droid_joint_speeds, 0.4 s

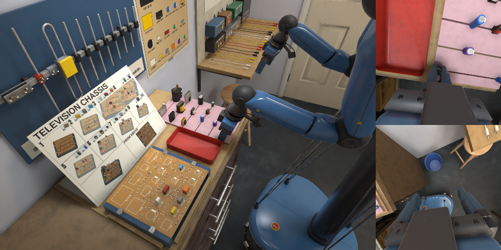R joints -10 -3 122 -3 -102 9, 456 -159 117, 30 0 -96, 0 -100 0, 94. L joints 14 -15 119 1 -88 -2, 387 288 37, 25 5 -97, 21 -98 0, 12. Torso joints 811. Base. Camera 64 842 707, 49 -53 -69, -76 -64 -4

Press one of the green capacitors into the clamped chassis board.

[0.00, 0.00, 0.00, 0.00, 0.00, 0.00, 0.00, 0.02, 0.02, 0.12, 0.00, -0.14, -0.01, 1.00, 0.000, 0.000, 0.000, 0.000]
